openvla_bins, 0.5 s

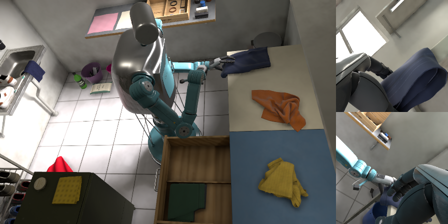R 203 -196 1509, 29 38 88, 22 -92 33, 42, tips 15 18 124, 21 75 125, 4 75 125. L 415 -309 1748, 97 22 8, -18 52 84, 96, tips 15 12 123, 21 -100 126, 4 -105 125. Base. Camera 2121, -24 -56 -79

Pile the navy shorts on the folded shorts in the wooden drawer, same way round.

128 128 128 128 128 128 111 128 128 128 128 128 128 128 128 128 126 125 123 128 128 128 234 128 119 131 128 134 130 128 132 128 128 128 128
